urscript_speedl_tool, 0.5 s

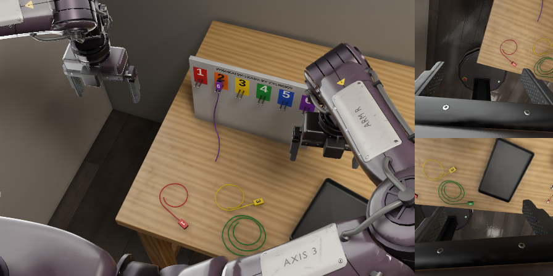R 201 808 442, 0 100 0, 99 0 -16, 110. L -234 761 579, 0 100 0, 99 0 -16, 110. Camera 1116, -3 85 52, 100 4 0

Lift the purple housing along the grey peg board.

speedl(in_tool([0.000, 0.002, 0.089, 0.00, 0.00, 0.00]), a=5) # right
rq_move(0) # right
speedl(in_tool([0.001, 0.000, 0.088, 0.00, 0.00, 0.00]), a=5) # left
rq_move(0) # left
